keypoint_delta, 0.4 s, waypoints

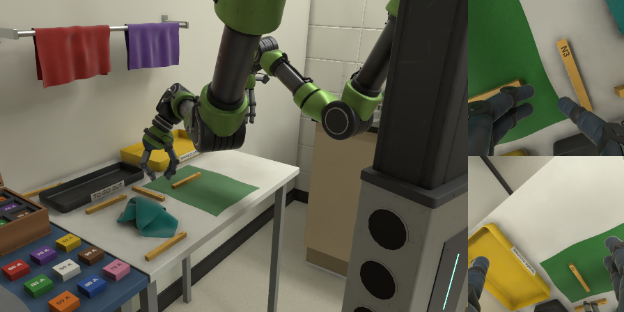R 26 347 1296, -15 98 10, 42 15 -90, 126, tips 0 -75 146, 12 74 147, -12 74 147. L -212 494 1081, 0 100 1, -90 0 -44, 26, tips 0 22 146, 12 -21 147, -12 -21 147. Base. Camera 549, 1 37 93, 100 -2 0

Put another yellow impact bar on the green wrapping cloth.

R500500500t500500500i500500500m500500500 L469518470512499477487499519t500500500i500500500m500500500
